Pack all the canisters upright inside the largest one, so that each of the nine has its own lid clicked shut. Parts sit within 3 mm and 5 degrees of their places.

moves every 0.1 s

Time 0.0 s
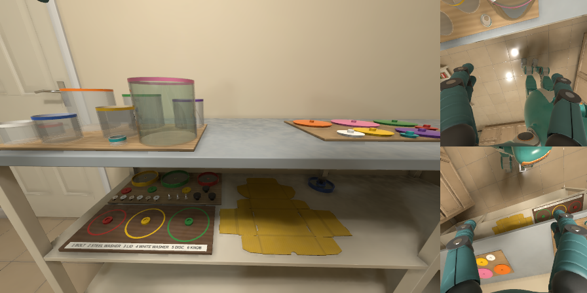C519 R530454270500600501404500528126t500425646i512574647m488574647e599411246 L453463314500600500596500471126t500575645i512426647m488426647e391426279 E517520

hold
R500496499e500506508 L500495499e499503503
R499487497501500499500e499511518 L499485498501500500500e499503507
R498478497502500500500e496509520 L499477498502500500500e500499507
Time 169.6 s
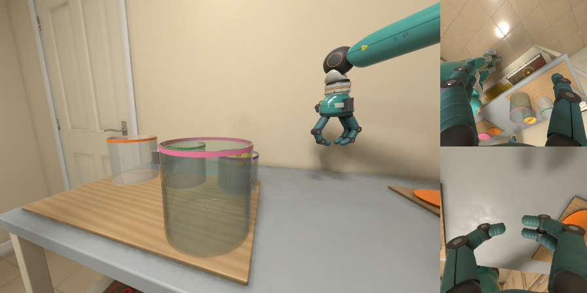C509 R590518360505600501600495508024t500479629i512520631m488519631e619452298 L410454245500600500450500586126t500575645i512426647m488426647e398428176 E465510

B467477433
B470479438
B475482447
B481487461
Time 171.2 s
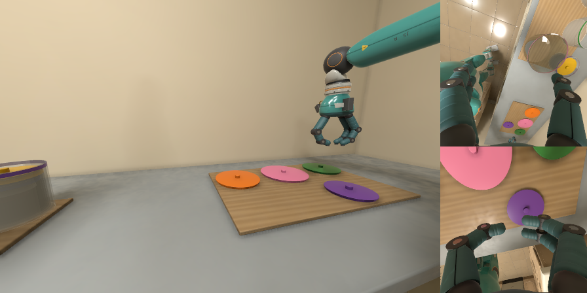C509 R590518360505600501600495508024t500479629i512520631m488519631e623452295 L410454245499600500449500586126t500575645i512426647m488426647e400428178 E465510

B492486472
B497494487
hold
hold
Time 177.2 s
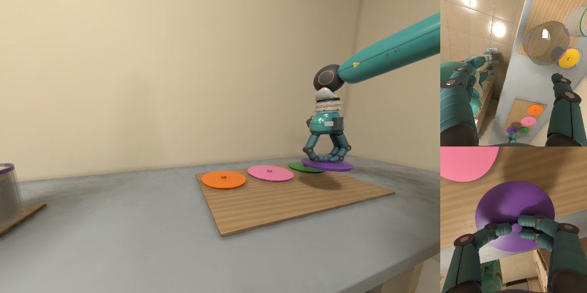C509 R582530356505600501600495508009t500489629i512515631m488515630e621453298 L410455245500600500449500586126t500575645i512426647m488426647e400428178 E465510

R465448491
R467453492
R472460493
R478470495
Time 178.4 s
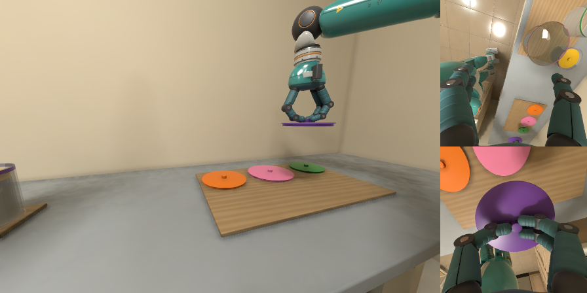C509 R562501351505600500600495508009t500489629i512515631m488515630e616449302 L410454245499600500449500586126t500575645i512426647m488426647e400428178 E465510

B507513523
B511521536
B513527546
B515531554
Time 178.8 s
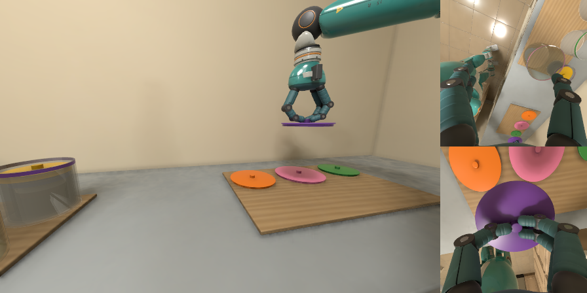C509 R562501351505600500600495508009t500489629i512515631m488515630e619449301 L410455245500600500449500586126t500575645i512426647m488426647e401428180 E465510

B516533558
B517534560
B516533558
B515531554
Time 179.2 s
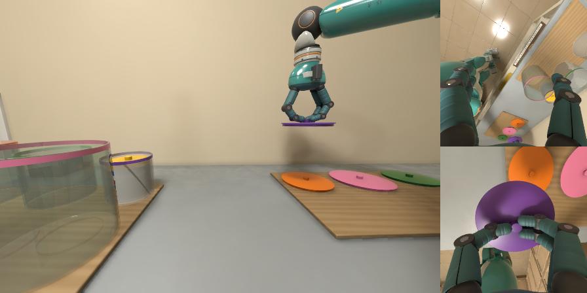C509 R562501351505600500600495508009t500489629i512515631m488515630e619449301 L410455245500600500449500586126t500575645i512426647m488426647e402428180 E465510

B513527546
B510521536
B507513524
B503506512
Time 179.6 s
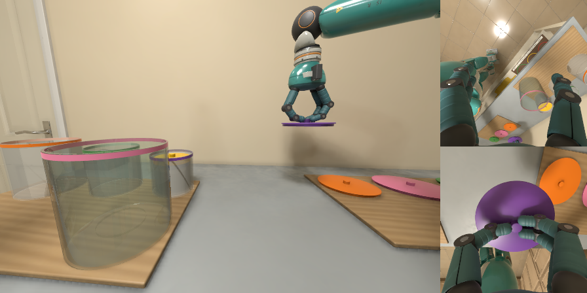C509 R562501351506600500599494508009t500489629i512515631m488515630e617449302 L410455245500600500449500586126t500575645i512426647m488426647e401428179 E465510

B504503509
B510507519
B518515536
B525522552
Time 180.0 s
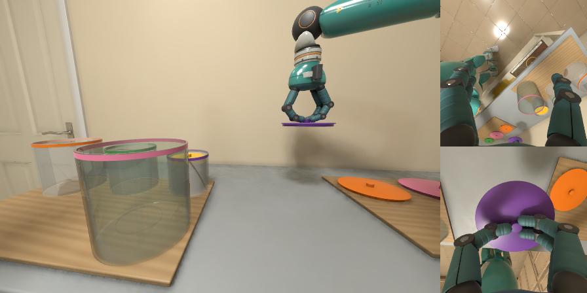C509 R562501351505600500600495508009t500489629i512515631m488515630e618449300 L410454245499600500449499586126t500575645i512426647m488426647e400428180 E465510

B531526563
B533528568
R501499500 B534529569
B532528566
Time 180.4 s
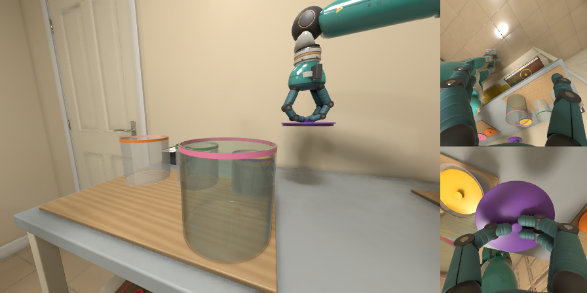C509 R562501351505600500600495508009t500489629i512515631m488515630e620449299 L410454245500600500449500586126t500575645i512426647m488426647e401428180 E465510

B527524557
B521519545
B514512530
B506505514
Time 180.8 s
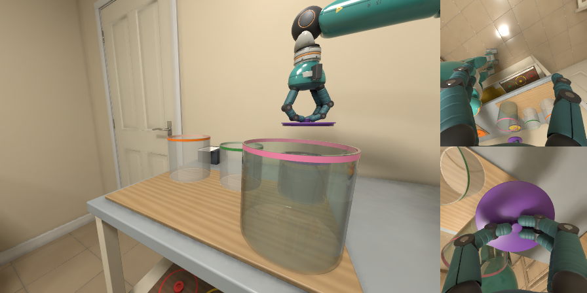C509 R562501351506600500599494508009t500489629i512515631m488515630e616449303 L410455245500600500449500586126t500575645i512426647m488426647e401428178 E465510

hold
hold
hold
hold
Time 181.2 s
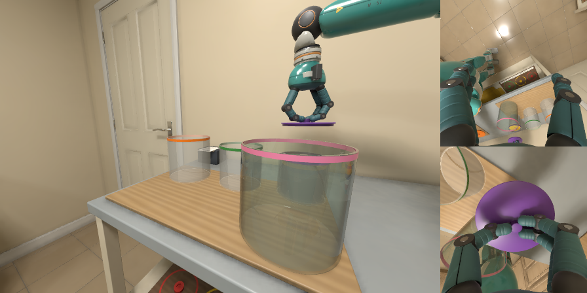C509 R562501351505600500600495508009t500489629i512515631m488515630e615449303 L410455245500600500449500586126t500575645i512426647m488426647e400428178 E465510

hold
hold
hold
R501510499
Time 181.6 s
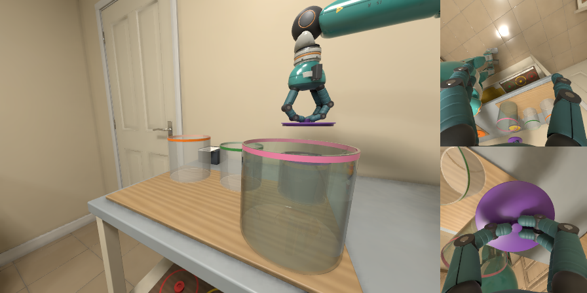C509 R562501351505600500600495508009t500489629i512515631m488515630e615449303 L410455245500600500449500586126t500575645i512426647m488426647e400428178 E465510

R501522499
R503534499
R503539499501500499500
R502533499
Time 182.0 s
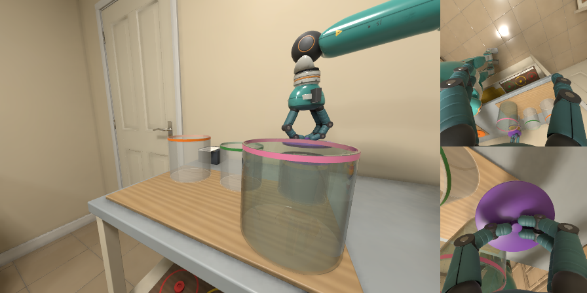C509 R563516350506600501599494508009t500489629i512515631m488515630e616451303 L410455245500600500449500586126t500575645i512426647m488426647e400428178 E465510

R501522499
R500510500
R500504500
hold
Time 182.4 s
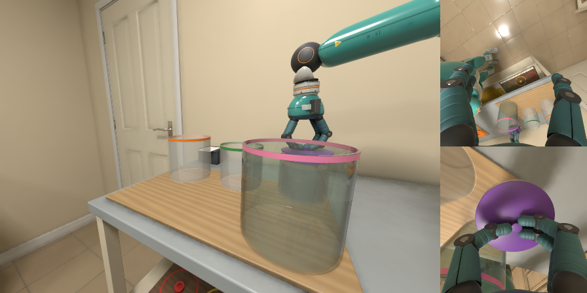C509 R563520350506600501599494508009t500489629i512515631m488515630e616452303 L410455245500600500449500586126t500575645i512426647m488426647e400428178 E465510

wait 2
R500500500
R499502500
R499503500
R500504500
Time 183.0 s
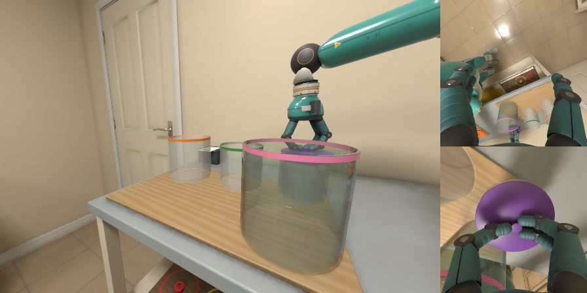C509 R563521350506600501599494508009t500489629i512515631m488515630e616452303 L410455245500600500449500586126t500575645i512426647m488426647e400428178 E465510

R500505500t500515490i500484490
R500506500
R500505500
R500505500
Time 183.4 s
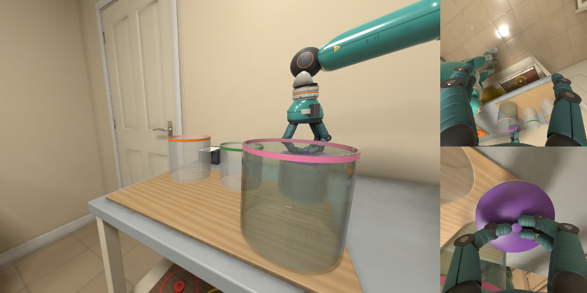C509 R563523351506600501599494508009t500489629i512514631m488515630e616453303 L410455245500600500449500586126t500575645i512426647m488426647e400428178 E465510

R501507500
R501508500
R501510500
R501512500
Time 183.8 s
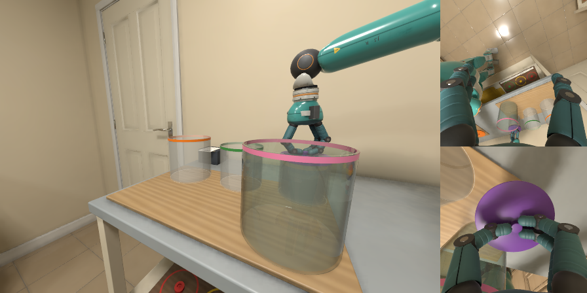C509 R563524351506600502599494508009t500489628i512515630m488515630e616453304 L410455245500600500449500586126t500575645i512426647m488426647e400428178 E465510

R501515500t500516489i500485492m500485492
R501516500
hold
hold
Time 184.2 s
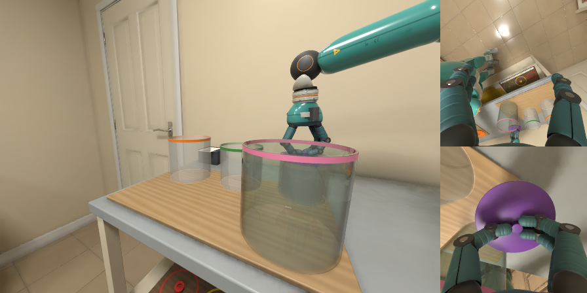C509 R562524351506600502599494508009t500489627i512515629m488516629e616453304 L410455245500600500449500586126t500575645i512426647m488426647e400428179 E465510

R501510500
R501505500
R501501500
R501497500
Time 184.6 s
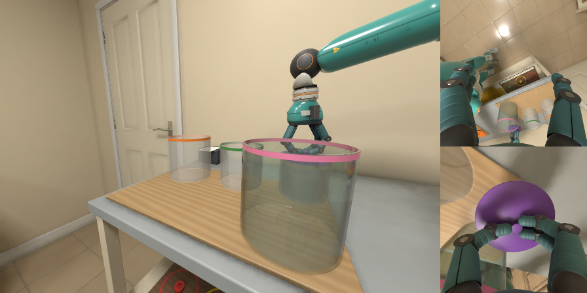C509 R562524351506600501599494508009t500489628i512515630m488515630e616453304 L410455245500600500449500586126t500575645i512426647m488426647e400428178 E465510

R501493500
R500490500
R499484500
R498478501
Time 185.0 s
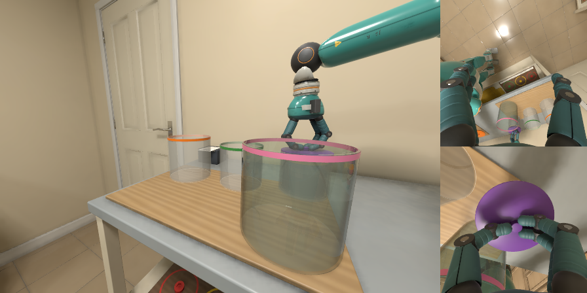C509 R563519350506600501599494508008t500489629i512514631m488515631e616452303 L410454245499600500449499586126t500575645i512426647m488426647e400428178 E465510

R496469502
R494459503
R493452503
R493449503
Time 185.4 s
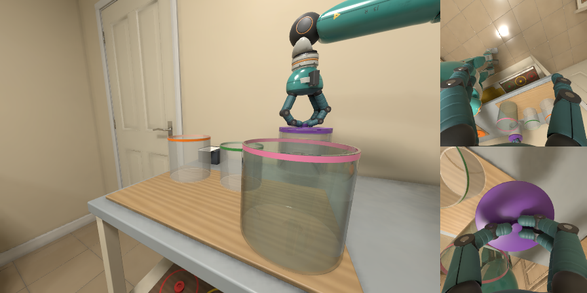C509 R560502351506600501599494508008t500489629i512514631m488515631e615450303 L410454245499600500449500586126t500575645i512426647m488426647e400428178 E465510

R492448503e487490506
R492447504e485488507
R492450503e484490508
R492456503e482490509
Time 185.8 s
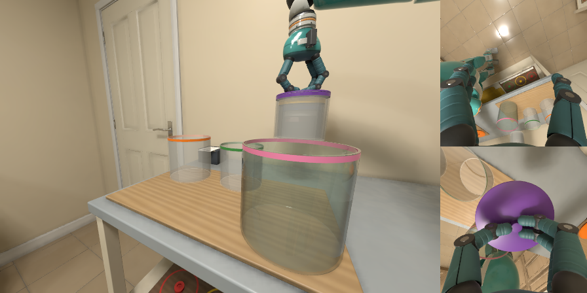C509 R557480353506600501599494508008t500489629i512514631m488515631e609446306 L410455245500600500449500586126t500575645i512426647m488426647e400428178 E465510

R487465506e479491509
R481474510
R470487515
R461495519e461492516
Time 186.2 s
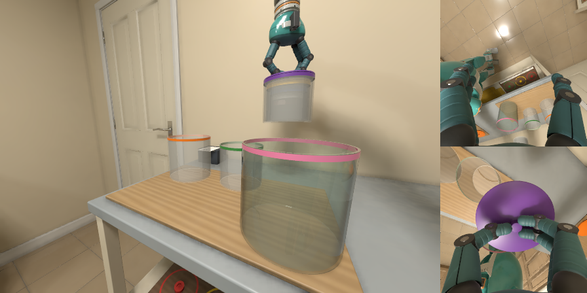C509 R547471358506600501599494508008t500489629i512514631m488515631e598442312 L410454245499600500449500586126t500575645i512426647m488426647e400428178 E465510

R456507521e460492513
R457514521
R460518519
R464517518
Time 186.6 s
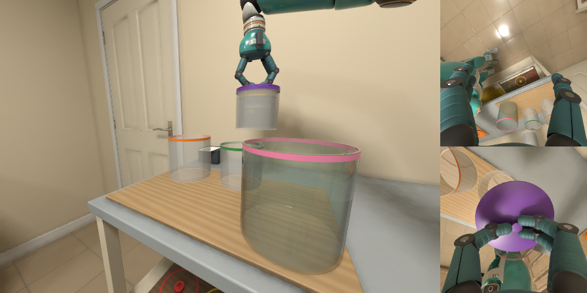C509 R529477367506600500599494509008t500489629i512515631m488515631e580441318 L410454245500600500449500586126t500575645i512426647m488426647e400428178 E465510

R471517514
R478516510
R487512506
R494509503
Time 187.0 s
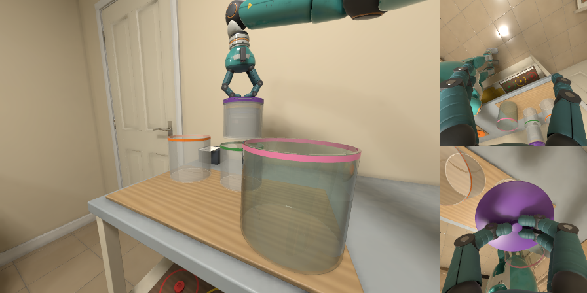C509 R521484371506600501599494508008t500489629i512515631m488515631e570444321 L410454245500600500449500586126t500575645i512426647m488426647e400428178 E465510

R498504501
hold
R499499499
hold
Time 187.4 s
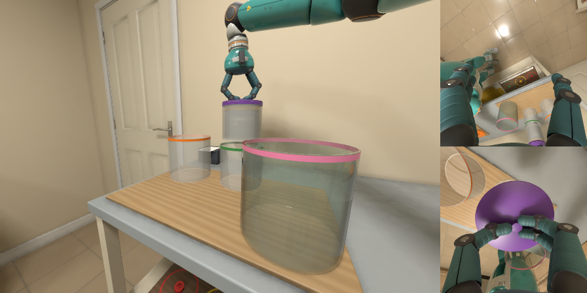C509 R521485371506600501599494508008t500489629i512515631m488515631e570445321 L410454245500600500449500586126t500575645i512426647m488426647e400428178 E465510

hold
hold
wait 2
R501498499
hold
